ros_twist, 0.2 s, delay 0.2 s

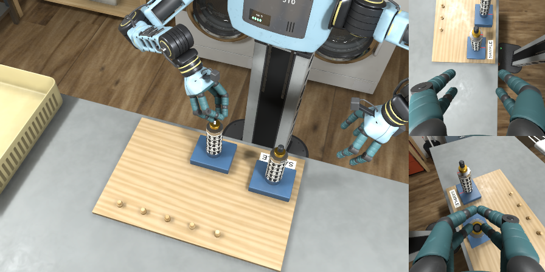R 451 -19 224, 18 63 -75, 96 -27 0, 0, tips 19 -6 130, 19 7 130, -19 15 131, -19 -14 131. L 428 317 274, 7 -40 -91, -99 -17 0, 72, tips 19 44 131, 19 -44 131, -19 -44 131, -19 44 131. Camera 1116 266 1111, -53 -26 -81, -44 90 0

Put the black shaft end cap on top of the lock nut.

right_twist: {linear: {x: 0.000, y: 0.002, z: -0.022}, angular: {x: 0.00, y: 0.00, z: 0.00}}
right_gripper: {position: 0.000}
right_thumb: {thumb_x: 0.000, thumb_y: 0.000, thumb_z: 0.000}
right_index: {index_x: 0.000, index_y: 0.000, index_z: 0.000}
right_middle: {middle_x: 0.000, middle_y: 0.000, middle_z: 0.000}
right_ring: {ring_x: 0.000, ring_y: 0.000, ring_z: 0.000}
left_twist: {linear: {x: 0.000, y: 0.000, z: 0.000}, angular: {x: 0.00, y: 0.00, z: 0.00}}
left_gripper: {position: 0.072}
left_thumb: {thumb_x: 0.000, thumb_y: 0.000, thumb_z: 0.000}
left_index: {index_x: 0.000, index_y: 0.000, index_z: 0.000}
left_middle: {middle_x: 0.000, middle_y: 0.000, middle_z: 0.000}
left_ring: {ring_x: 0.000, ring_y: 0.000, ring_z: 0.000}
